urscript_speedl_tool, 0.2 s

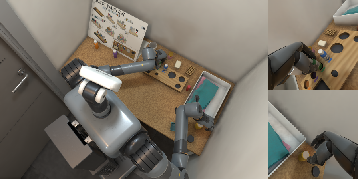R 411 1302 291, -1 100 0, 93 0 -37, 42, tips 17 18 124, 26 76 125, 6 76 124, -15 76 121. L 175 1324 707, 0 100 0, -79 0 -61, 19, tips 17 -27 124, 25 -61 125, 6 -64 125, -13 -57 121. Base. Camera 1408, 0 93 36, 100 0 0

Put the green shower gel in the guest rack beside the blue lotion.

speedl(in_tool([0.000, 0.000, 0.000, 0.00, 0.00, 0.00]), a=5) # right
rq_move(144) # right
set_thumb([0.000, 0.000, 0.000]) # right
set_index([0.000, 0.000, 0.000]) # right
set_middle([0.000, 0.000, 0.000]) # right
set_ring([0.000, 0.000, 0.000]) # right
speedl(in_tool([0.000, -0.001, 0.024, 0.00, 0.00, 0.00]), a=5) # left
rq_move(244) # left
set_thumb([0.000, 0.000, 0.000]) # left
set_index([0.000, 0.000, 0.000]) # left
set_middle([0.000, 0.000, 0.000]) # left
set_ring([0.000, 0.000, 0.000]) # left
set_base([0.000, 0.000, 0.00])
